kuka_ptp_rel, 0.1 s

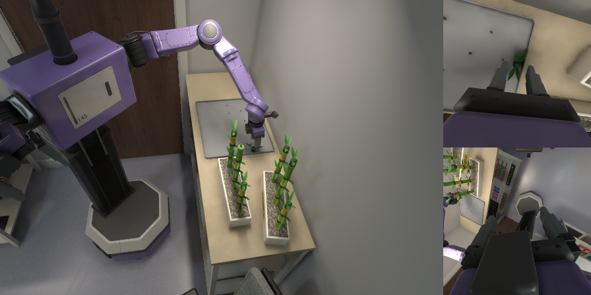R joints 154 68 67 103 -3 -132 101, 401 -292 526, 14 26 -96, -17 -94 -28, 94. L joints 111 52 32 80 89 58 52, 551 446 76, 9 11 -99, 74 -67 0, 40. Torso joints 831. Base. Camera 856 -340 1014, -33 54 -77, 81 59 6

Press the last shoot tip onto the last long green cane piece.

L: PTP_REL {A1 -1.16, A2 -0.29, A3 0.29, A4 -0.62, A5 0.23, A6 -0.78, A7 0.22}
